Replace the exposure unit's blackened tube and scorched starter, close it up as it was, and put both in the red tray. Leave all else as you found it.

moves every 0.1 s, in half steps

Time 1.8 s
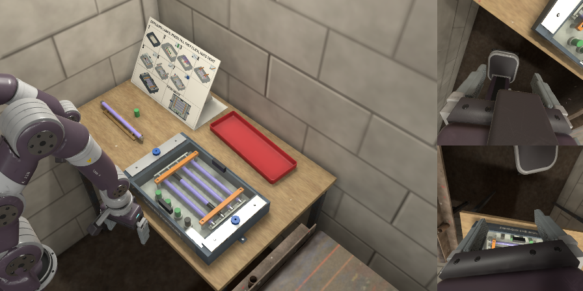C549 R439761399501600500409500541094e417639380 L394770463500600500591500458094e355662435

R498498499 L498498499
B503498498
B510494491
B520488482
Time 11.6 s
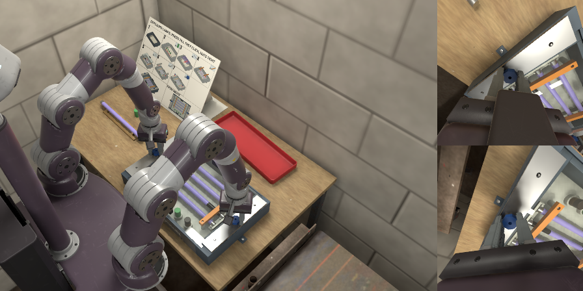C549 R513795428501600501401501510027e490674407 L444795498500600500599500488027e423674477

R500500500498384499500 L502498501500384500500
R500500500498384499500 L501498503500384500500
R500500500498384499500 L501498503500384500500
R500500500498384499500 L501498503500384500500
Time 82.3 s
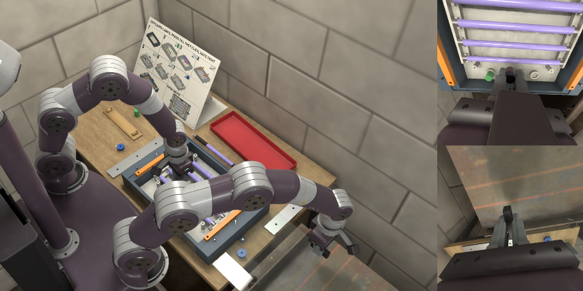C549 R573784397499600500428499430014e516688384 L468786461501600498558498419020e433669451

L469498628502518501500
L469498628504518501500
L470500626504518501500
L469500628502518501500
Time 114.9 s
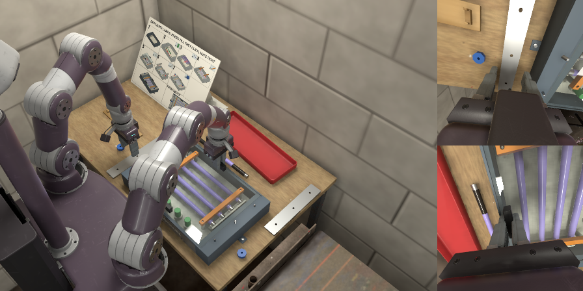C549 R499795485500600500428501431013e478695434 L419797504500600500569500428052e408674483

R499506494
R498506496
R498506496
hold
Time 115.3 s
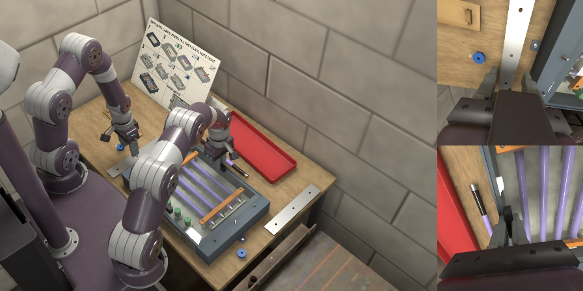C549 R500797485500600500428500430014e479696435 L419797504500600500569500428052e408674483

R499496497
hold
hold
hold
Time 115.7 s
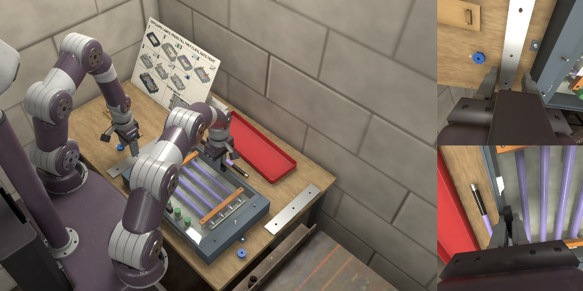C549 R500797485500600500428500430014e479696435 L419797504500600500569500428052e408674484

hold
hold
R499486494
R499478494
R496480495
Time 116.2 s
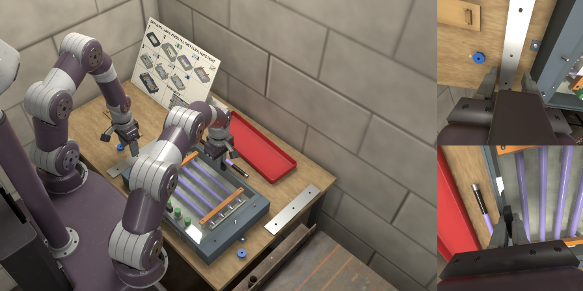C549 R500795485500600500428501430014e478694434 L419798504500600500569500428052e408674483

hold
R498494496
hold
R501496496
R499500497
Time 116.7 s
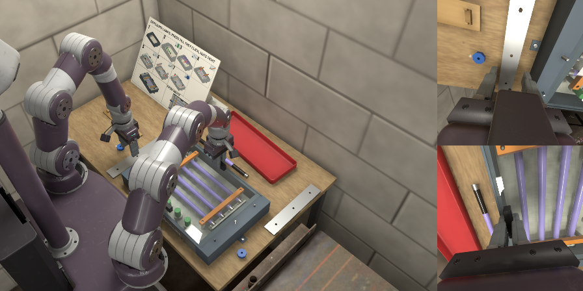C549 R500795485500600500428500431013e478694434 L419797504500600500569500428052e408674483

R499504497498498503500
R499506497
R499506494
R498506496
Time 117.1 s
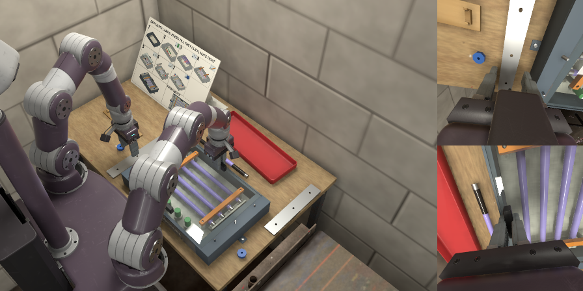C549 R500796485501600501429501430014e478695434 L419797504500600500569500428052e408674483

R497510493
R499496497498500503500
hold
R499496497
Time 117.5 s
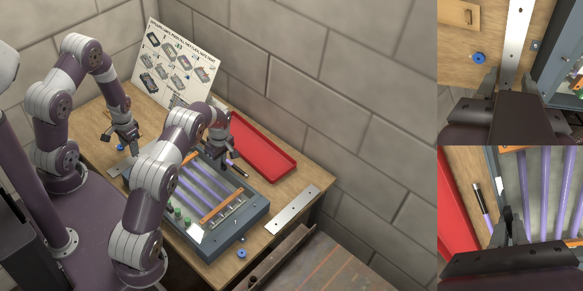C549 R500796486501600501429501430014e478695434 L419798504500600500569500428052e408674484

hold
R497496493
hold
hold
R497496493497500505500
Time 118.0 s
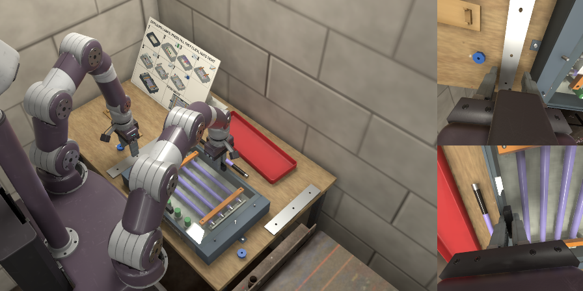C549 R500796485501600501429501430014e478695434 L419797504500600500569500428052e408674483

hold
R497498493
R498502496
R498506496498500503500
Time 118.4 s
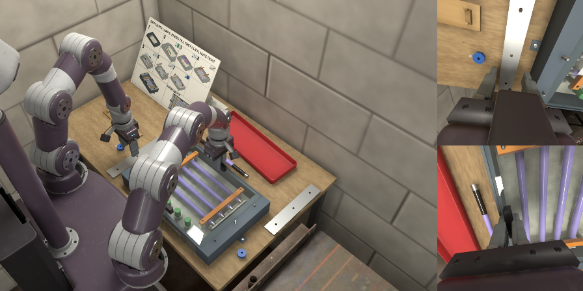C549 R499796485500600500429500430014e478695434 L419797504500600500569500428052e408674483

R499508497
hold
R499496497498500503500
hold
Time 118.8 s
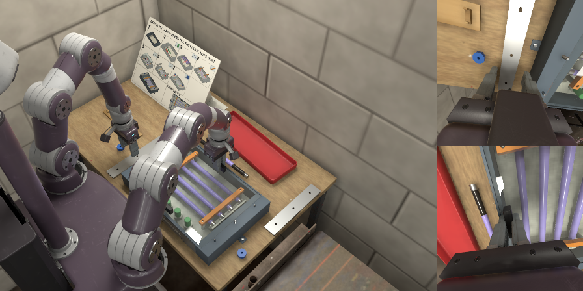C549 R500797485500600500429500430014e479696435 L419797504500600500569500428052e408674484

hold
hold
hold
hold
R499486494499500502500
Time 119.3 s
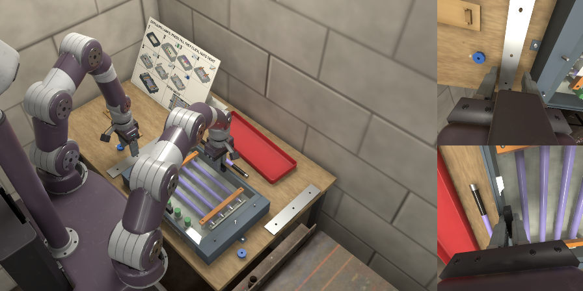C549 R500797485500600500429500430014e479696435 L419797504500600500569500428052e408674483

R499478494
R498480496
hold
R498494496
hold
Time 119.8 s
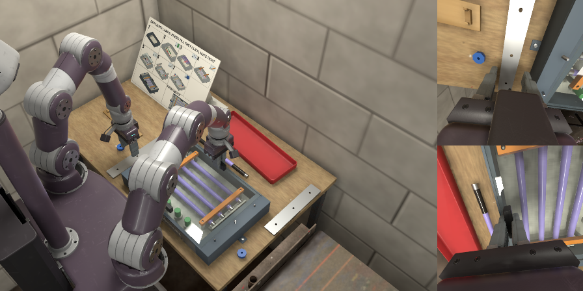C549 R500794485500600501429501430014e478694434 L419797504500600500569500428052e408674483

hold
R498500496
R498504496
R499506497
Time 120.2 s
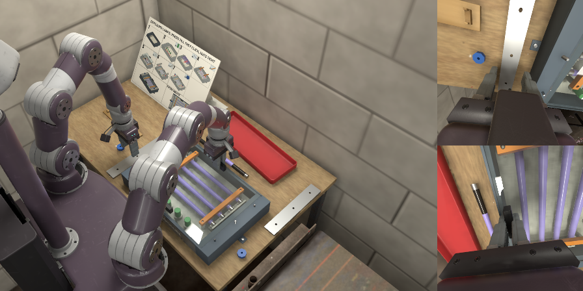C549 R499795485500600501429501430014e478694434 L419797504500600500569500428052e408674483

R499506497496500502500
R499508494
R499508494
hold
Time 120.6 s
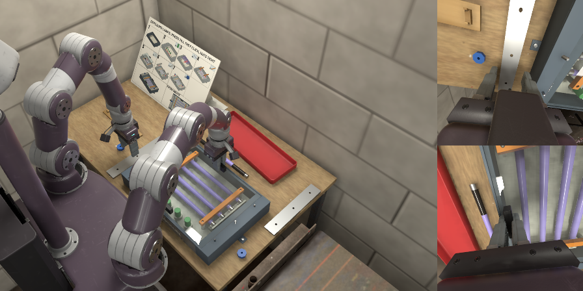C549 R499797485500600500429500430014e479696435 L419797504500600500569500428052e408674483

hold
R499496497
hold
hold
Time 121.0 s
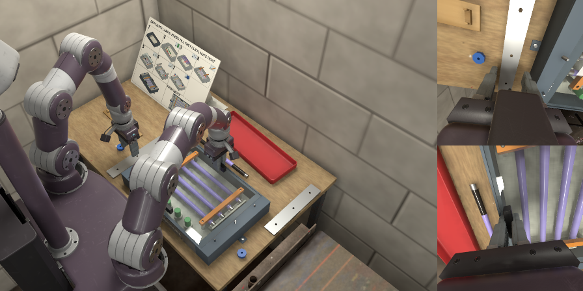C549 R500797485500600500428500430014e479696435 L419798504500600500569500428052e408674484

hold
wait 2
R499486494
R499478494
R498480496
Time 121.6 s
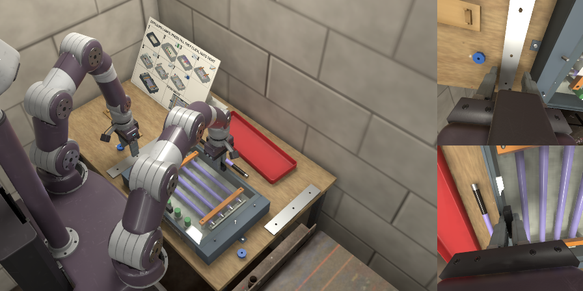C549 R500795485500600500429501430013e478694434 L419798504500600500569500428052e408674483

hold
hold
hold
R499496494
R499502494498502503500
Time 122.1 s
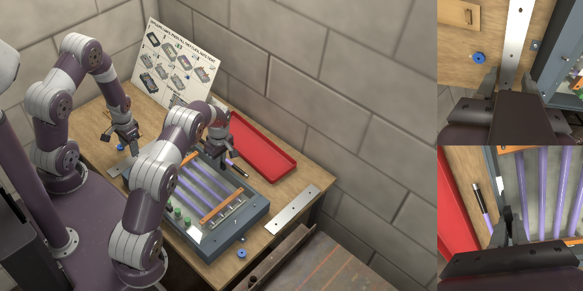C549 R500795485501600500429501430013e478694434 L419797504500600500569500428052e408674483

R499506494
R498506496
R499506497
R499506497
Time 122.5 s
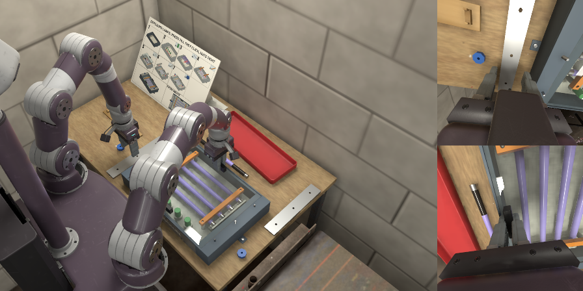C549 R500797485500600500428500430014e479696435 L419797504500600500569500428052e408674483

R498504496
hold
hold
R501496498
hold
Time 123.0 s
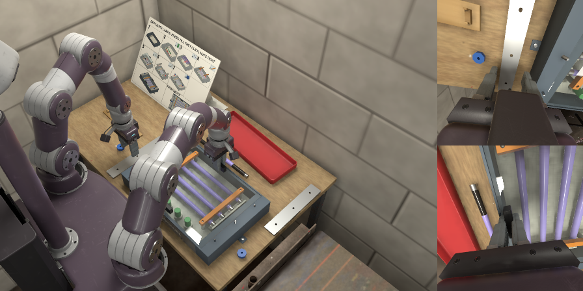C549 R500797485500600500428500430014e479696435 L419798504500600500569500428052e408674484

hold
R499496497
R499498497500500500522
hold
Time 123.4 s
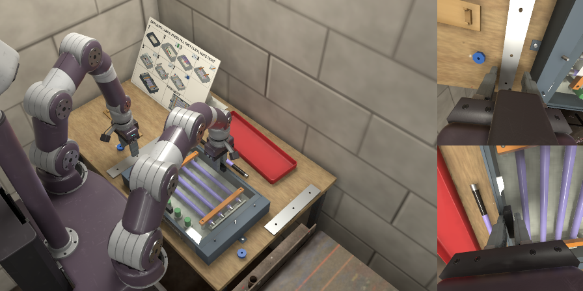C549 R500797485500600500428500430034e479696435 L419797504500600500569500428052e408674483

hold
hold
hold
R506476492500502500500
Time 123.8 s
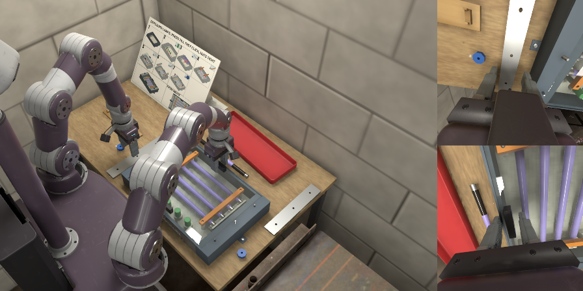C549 R500797485500600500428500430036e479696435 L419797504500600500569500428052e408674483

R514450485501504498504
R541450467501530498500
R571472446500562500500
R594490433499580502503
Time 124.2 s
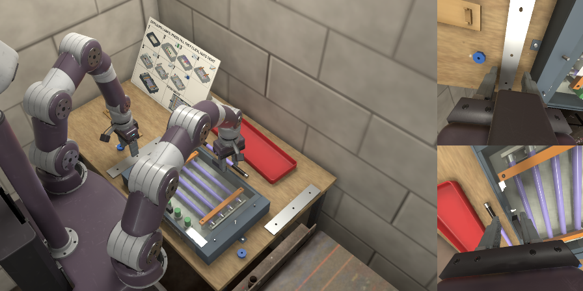C549 R511789478500600501411501454043e482689429 L419797504500600500569500428052e408674484

R607498429500584500506
R610500424500584500500
R610498424500584500503
R610498424498584499500
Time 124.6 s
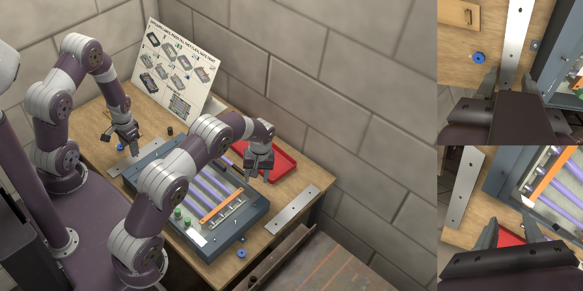C549 R534789463499600501401499513049e495690421 L419797504500600500569500428052e408674484

R609498426499584497503
R605502428499584497500
R600506432499582497500
R575530449498560499500
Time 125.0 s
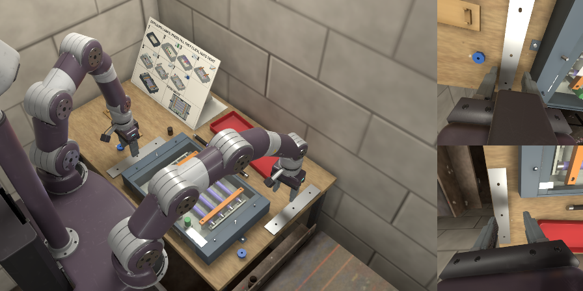C549 R555790449500600501425500566052e506694413 L419797504500600500569500428052e408674483

R544552469498530499500
R517546485499510497500
R505520496
R498502499501500498500
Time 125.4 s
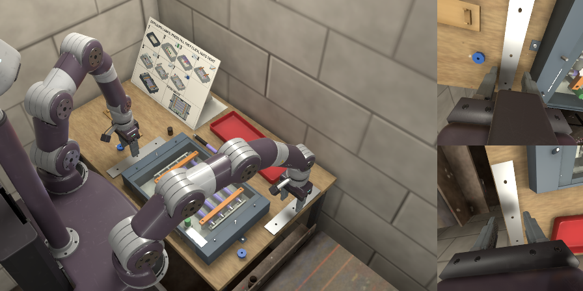C549 R559797446501600500431500572052e511701412 L420797504500600500569500428052e408674483

hold
R498500499 L498500499
R499520502 L500520500
R498544503 L501544503
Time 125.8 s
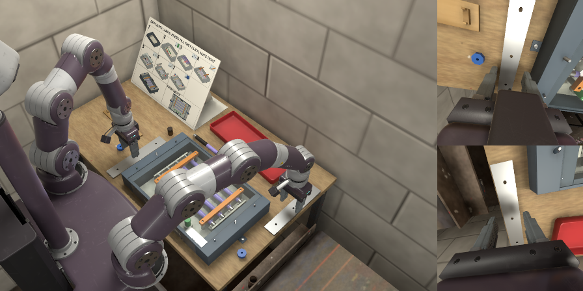C549 R559800446501600501431500572052e511702412 L419800504500600500569500428052e409675485

R498556503500498500500 L499554502
R499552502 L499552502
R497540498 L498540499501500498500
R498528496 L498528496
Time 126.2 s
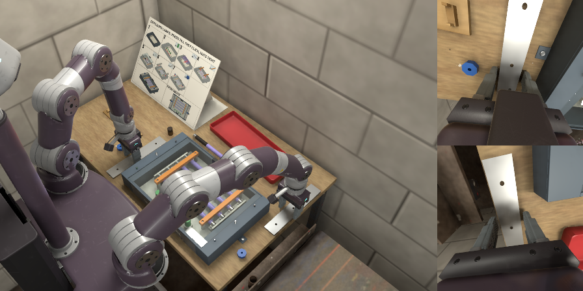C549 R559810447501600500430500571052e513710414 L420811505500600500569500428052e412684490

R498516496 L497514498
R499508497 L498508499
hold
hold
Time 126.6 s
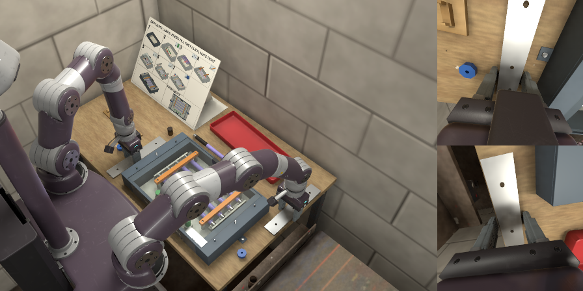C549 R559812446501600501430500571052e513712414 L420812504501600500569500428052e412687492

R498498499500500500481 L498498499500500500481
R498498499
hold
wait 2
R498490499 L499492497
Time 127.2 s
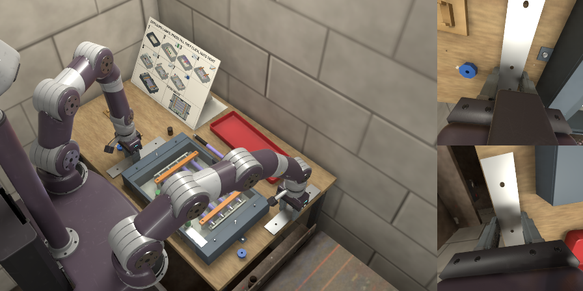C549 R559812446501600500430500571043e513712414 L419812504501600500569500428043e412687492

R498478499 L499486497
R498450499 L498476499
R498424499 L498468499
R497406498 L498452499
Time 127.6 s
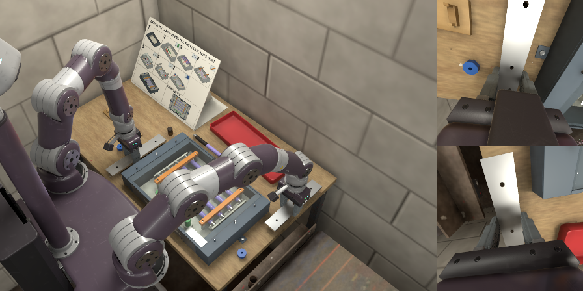C549 R559804447501600501430500571043e512706413 L420808504500600500569500428043e411683490

R493402496 L498440499
R469428485 L498434499
R439462472 L500432500
R415486461 L508440496
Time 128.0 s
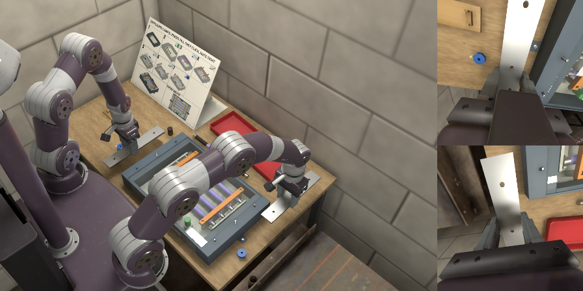C549 R553790444501600501430500571043e506691410 L420796504500600500569500428043e408673483

R408492458 L517452489
R405496459 L533470483
R408496458 L549486477
R408496458 L559496472
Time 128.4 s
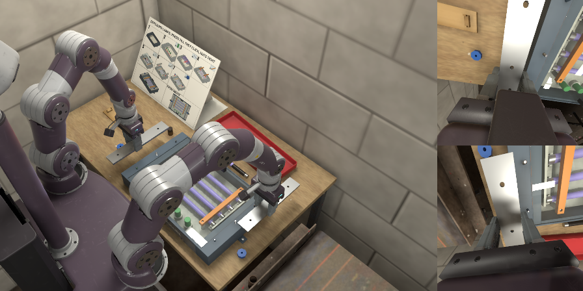C549 R534789435501600501430500572043e496680406 L426789501500600500569500428043e410668477

R406498457 L560498470
R406498457 L555500471
R406498457 L551500474
R425504468 L537506481
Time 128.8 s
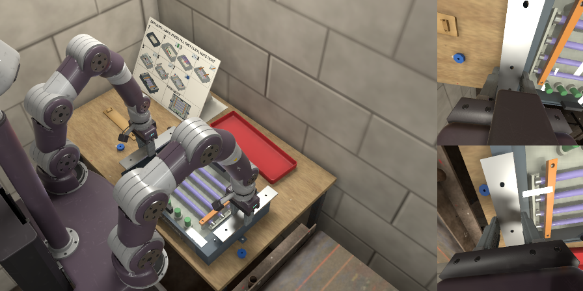C549 R515789427501600501430500571043e487673402 L438789496500600500569500428043e417669473

R452514478 L519514489
R476512489 L508512496
R491504496 L503504499
hold
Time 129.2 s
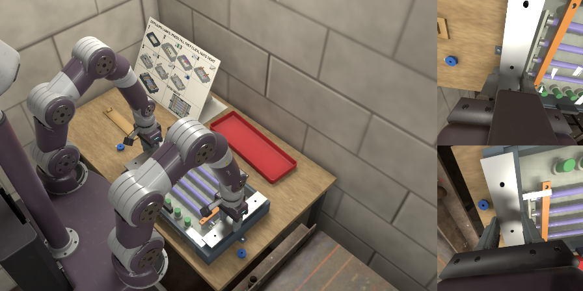C549 R509792424500600500430500571043e485672401 L441792494500600500569500428043e419671474

hold
hold
hold
hold
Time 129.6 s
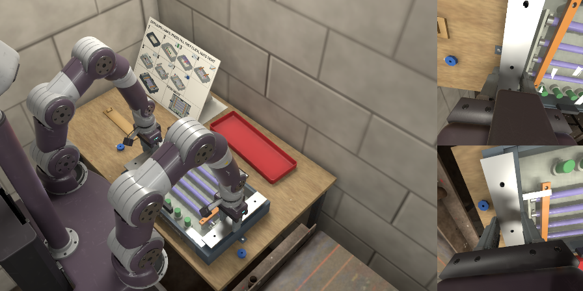C549 R509792424500600500430500571043e485672401 L441792494500600500569500428043e419671474

R499498502 L499498502
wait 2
R498496499
hold
R498498499 L499498497
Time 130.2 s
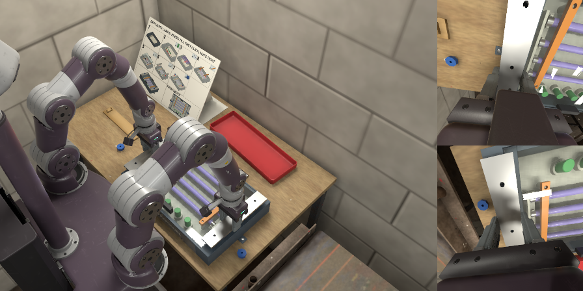C549 R509792425500600500430500571043e485673402 L441792495500600500569500428043e419671474

R499504497501500498500 L499502497502500501500
R499508497 L498508499
R499508497 L498510499
R499508497 L498508499
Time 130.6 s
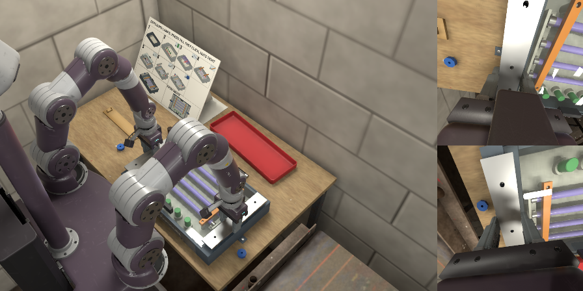C549 R509794424501600501430500571043e485674402 L441794495500600500569500428043e420672474

R498510499 L499508497
R498510499 L499508497
R498508499 L498510499
R498508499 L498510499
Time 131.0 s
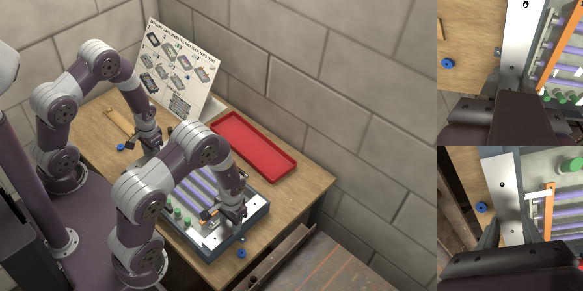C549 R509796424501600501430500571043e487675403 L441796494500600500569500428043e422674475

R498508499 L498508499
R498506499 L500506500
hold
L498502499
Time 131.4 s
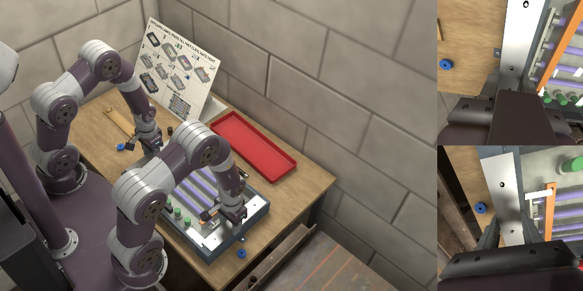C549 R509797424501600501430500571043e487676404 L441797494500600500569500428043e422675476

hold
hold
R498498499 L498498499500500500500
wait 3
R498496499
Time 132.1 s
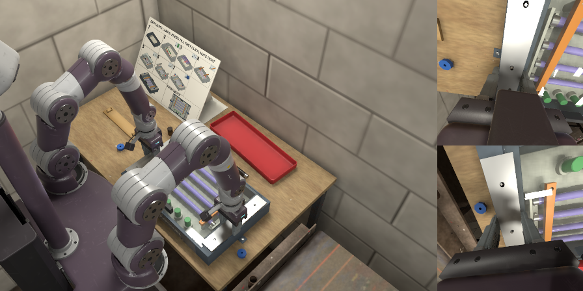C549 R509797424501600501430500571043e487676404 L441797494500600500569500428043e422675476

hold
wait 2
R498498499500500500510 L498498499500500500510
R498498499500500500509 L498498499500500500509
R498498499
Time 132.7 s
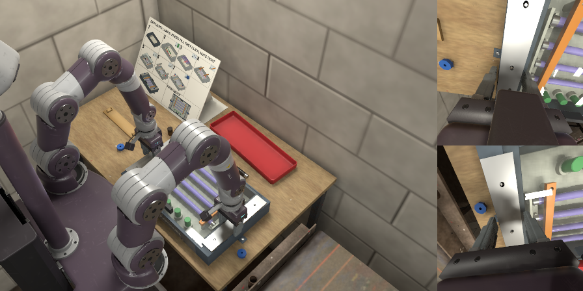C549 R509797424501600501430500571053e487676404 L441797494500600500569500428053e422675476

hold
R499498497 L498496499500498500500
R504482491500496500500 L487480506502490501500
R509464482500486500497 L473462516502474501497
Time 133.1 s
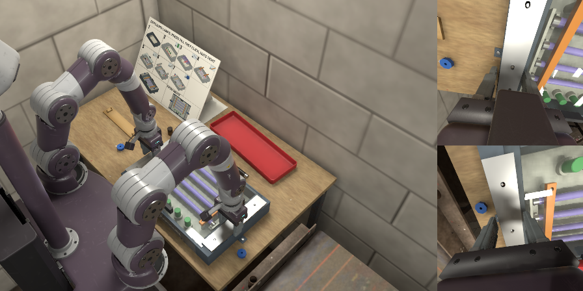C549 R509796424501600501429500571052e487675403 L440796495500600500571500430052e421674476

R512466474500454500500 L450464532500440500500
R511480472500422500500 L429482546499408502500
R515492469500404500500 L417496558499390502500
R519498464498400499496 L414500561499386502496
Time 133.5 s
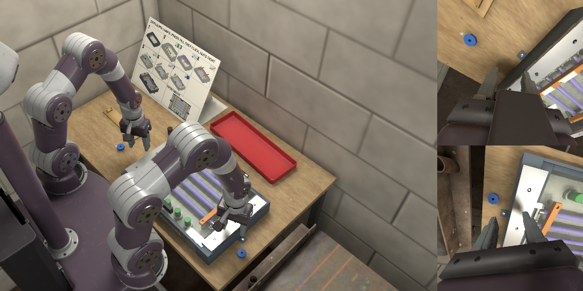C549 R512791418500600502405500530049e487672398 L427791504500600500598500480049e411671480

R520500463498400499500 L413500560501384503500
R517502463500402500500 L412500557502386501500
R515510467500420500500 L424510546502404501500
R514520471498442499500 L443520536501428503500
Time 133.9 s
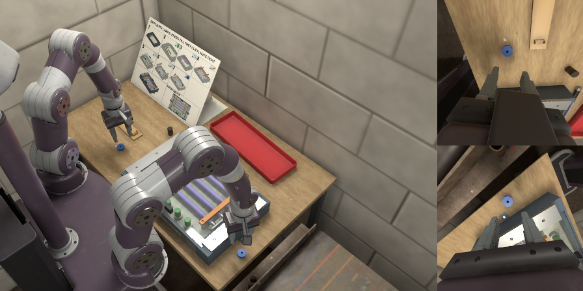C549 R517792411500600501407500464045e490672394 L410792516501600499584499554045e400672487

R510516481498468499500 L467518521501458503500
R506506492 L487508508
R501500496501498498500 L496500499
L497498498502500501500
